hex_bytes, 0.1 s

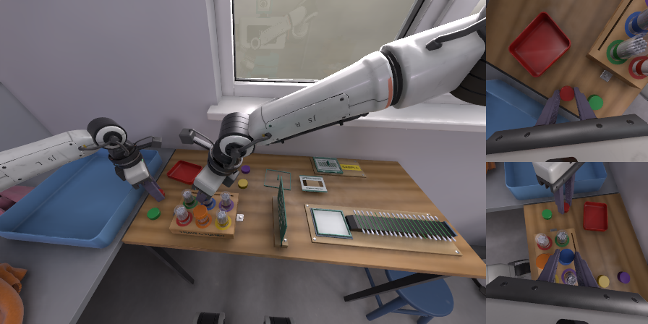R -111 394 278, -39 90 18, 41 -1 91, 36. L -299 473 331, 7 100 5, 58 0 -81, 36. Base. Camera 489, 0 70 72, 100 0 0

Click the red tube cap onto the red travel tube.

7FF7FA80B800800800CBB800800800800800800C5A800800800
